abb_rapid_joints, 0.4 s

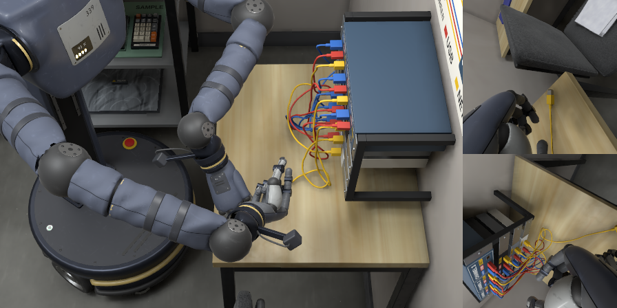R joints 99 19 -122 41 2 76 -114, 659 -32 247, -31 94 14, 22 21 -95, 14, tips 15 26 124, 15 67 126, 6 44 74, -10 40 66, -21 39 60. L joints 81 5 -90 85 46 -77 31, 574 -69 70, 20 40 -90, -72 68 15, 15, tips 17 -26 106, 17 -68 108, 6 -44 74, -10 -41 66, -22 -39 59. Torso joints 647. Camera 1019 -656 1394, -34 43 -84, 81 58 -3
T_ROB_R: MoveAbsJ [99.4,18.7,-121.9,41.3,2.1,76.4,-113.6], vmax, fine, tool0;
T_ROB_R: g_MoveTo 14.2;
T_ROB_R: Set_thumb [14.8,26.3,124.0];
T_ROB_R: Set_index [15.4,67.4,125.7];
T_ROB_R: Set_middle [6.2,43.7,74.0];
T_ROB_R: Set_ring [-9.8,40.1,66.0];
T_ROB_R: Set_little [-21.3,39.3,59.8];
T_ROB_L: MoveAbsJ [81.4,5.3,-90.1,85.0,46.2,-77.5,30.7], vmax, fine, tool0;
T_ROB_L: g_MoveTo 15.3;
T_ROB_L: Set_thumb [16.7,-25.7,106.1];
T_ROB_L: Set_index [17.0,-68.4,107.8];
T_ROB_L: Set_middle [5.8,-43.6,74.0];
T_ROB_L: Set_ring [-10.1,-40.6,65.9];
T_ROB_L: Set_little [-21.7,-39.4,59.1];
Set_torso [647.3];

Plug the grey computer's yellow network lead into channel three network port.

T_ROB_R: MoveAbsJ [91.7,7.1,-122.8,7.5,2.3,97.8,-124.4], vmax, fine, tool0;
T_ROB_R: g_MoveTo 14.3;
T_ROB_R: Set_thumb [14.6,25.9,123.9];
T_ROB_R: Set_index [15.3,67.8,125.8];
T_ROB_R: Set_middle [6.1,43.7,74.0];
T_ROB_R: Set_little [-21.1,39.3,59.9];
T_ROB_L: MoveAbsJ [78.9,2.9,-87.8,80.4,42.9,-78.2,41.2], vmax, fine, tool0;
T_ROB_L: g_MoveTo 14.9;
T_ROB_L: Set_thumb [16.5,-25.6,106.3];
T_ROB_L: Set_index [17.7,-68.6,108.0];
T_ROB_L: Set_middle [5.8,-43.6,73.5];
T_ROB_L: Set_ring [-10.1,-40.6,66.1];
T_ROB_L: Set_little [-21.5,-39.5,58.8];
Set_torso [646.1];
